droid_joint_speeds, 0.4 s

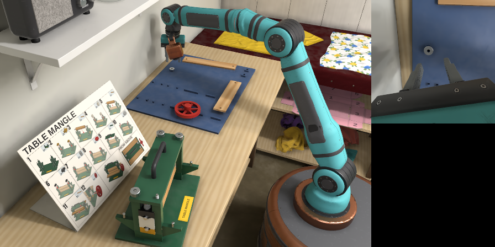R joints 20 28 72 0 80 -127, 877 -304 85, 0 0 -100, -96 -28 0, 48. Base. Camera 299 1205 934, 25 -75 -61, -94 -33 1

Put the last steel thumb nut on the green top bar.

[0.02, 0.05, -0.04, 0.00, -0.02, -0.12, 0.56, 0.000, 0.000, 0.000]
